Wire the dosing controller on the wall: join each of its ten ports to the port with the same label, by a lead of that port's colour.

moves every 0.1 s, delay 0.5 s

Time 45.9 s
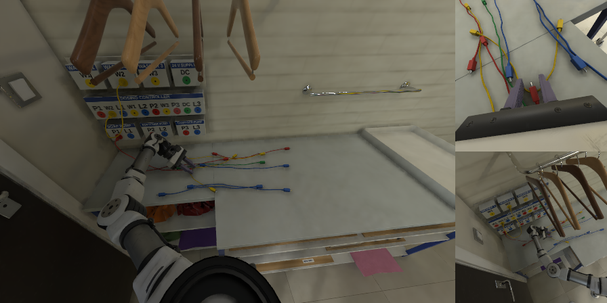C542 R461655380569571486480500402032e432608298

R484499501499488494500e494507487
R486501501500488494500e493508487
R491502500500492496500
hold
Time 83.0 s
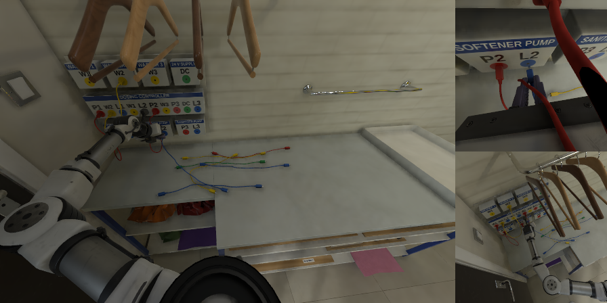C542 R420623408513574566596474510012e418580279

R500502508
R500502510
R499500510
R498500511
R498500513
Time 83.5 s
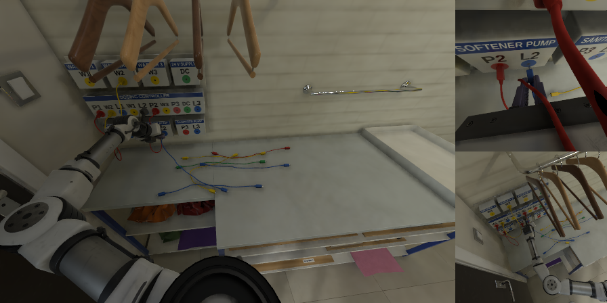C542 R420623409513574566596474510012e419580279

hold
hold
R499500503e499495498
R500500499e497496493
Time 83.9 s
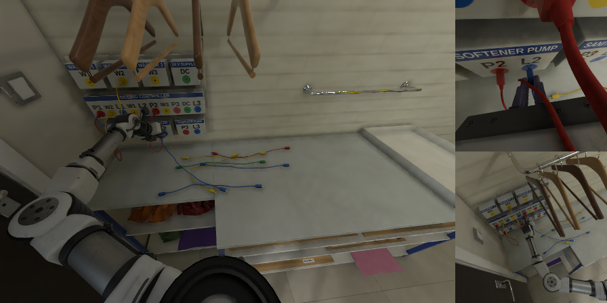C542 R420623412514574565596474509012e420581283

R500500498
hold
hold
R500499499500500500520
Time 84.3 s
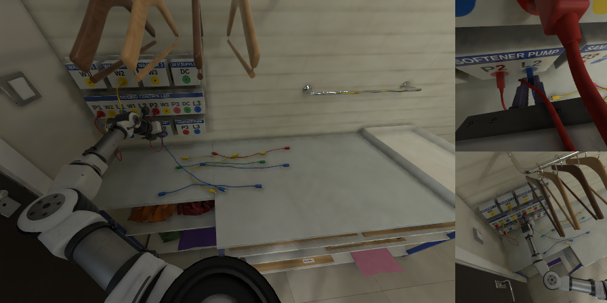C542 R419623413514575565596474509012e421581285

hold
hold
hold
hold
hold
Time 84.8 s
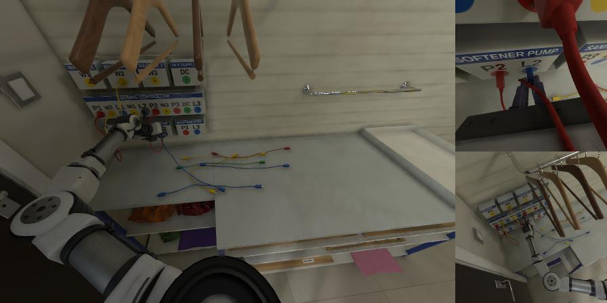C542 R420624412513574566596474509012e420581283

R500500499
R499497496
R499493491
R500490480
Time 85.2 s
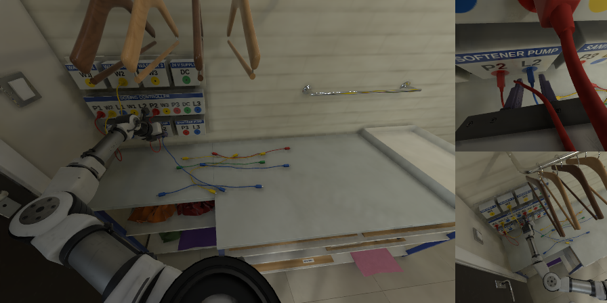C542 R420624412513573567596474509032e420581282

R500491467e488492467
R502493453500503500500e486493454
R505495443500507500500e487495446
R508498438500514501500
R510498439500521503500
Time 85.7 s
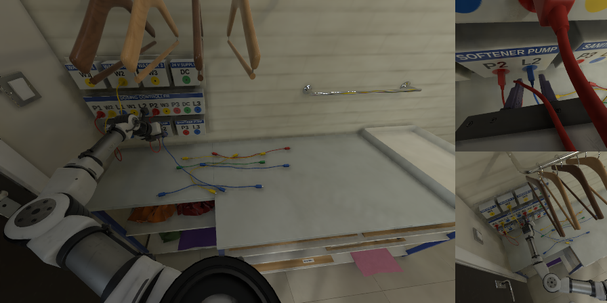C542 R420623410513573567596474509032e419580281

R510500443501527503500e496524458
R510501446502530503500e499523467
R512501448502531503500e501522471
R516502450502532503500e502520477
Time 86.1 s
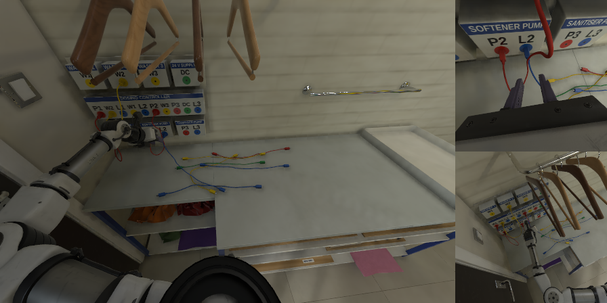C542 R420620392515573566597475506032e414577263

R523504453502532502500e503519481
R530507457503531502500e503518486
R538510467503531501500e502516496
R544513478503532501500e501515507
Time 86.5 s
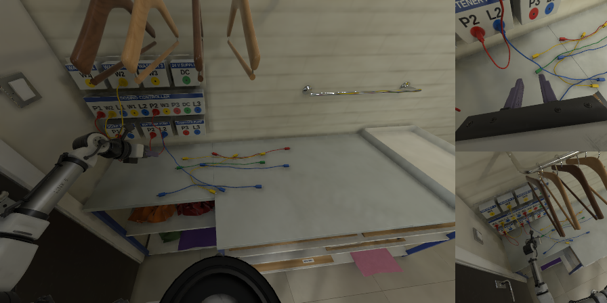C542 R424619368534573559594479472032e412586244

R548514489503532501500e500514521
R549515498504531500500e500513531
R548515504504531500500e500510539
R546514508504530500500e502508545
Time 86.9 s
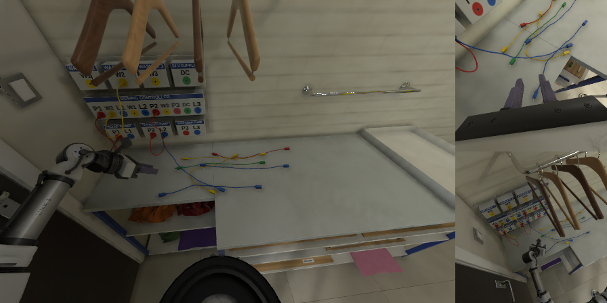C542 R433621348553573542573485434032e413594235

R545514510504530499500e505508549
R545514510504530499500e509509552
R547516511503529499500e512508553
R548517512503527498500e516507554
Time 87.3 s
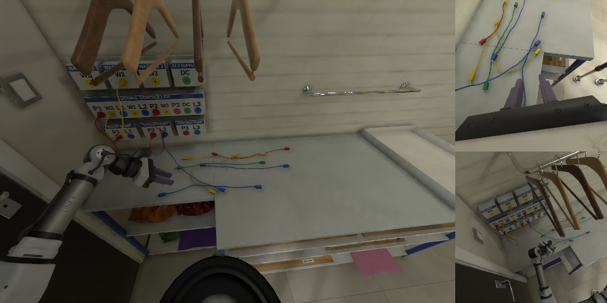C542 R452627343566573519537490408032e413600242

R547518512502521498500e517508546
R542517512502513499500e516508536
R529514509501506500500
R516511505501502500500
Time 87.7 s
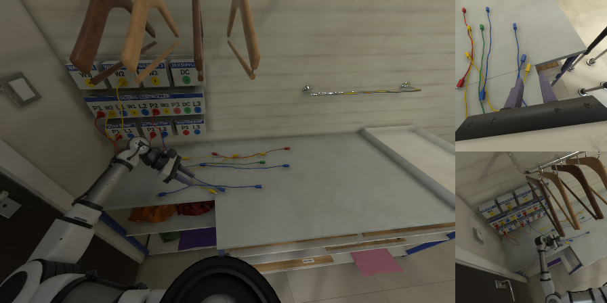C542 R471632346569572493494496400032e415603262

R507506502
R502502501500500500500
hold
hold
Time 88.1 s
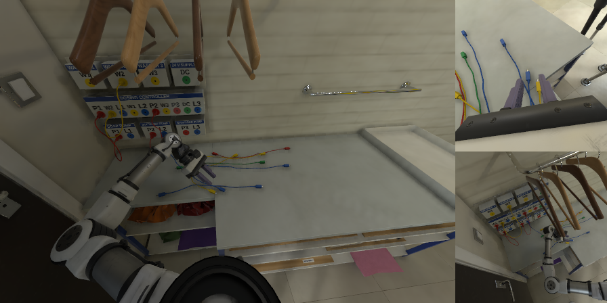C542 R490639351566571474463499407032e422606281

R502504499500500500495
R505509497
R507516496500501500500
R507520495500502500500
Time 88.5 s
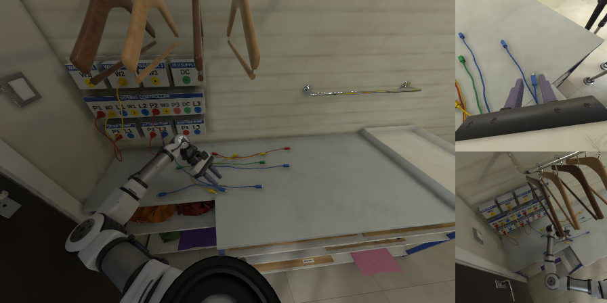C542 R495642352565571473461500408032e424608284

R506521496e502508499
R503519498e502506499
R501513500e501505498
R500508500e501504499
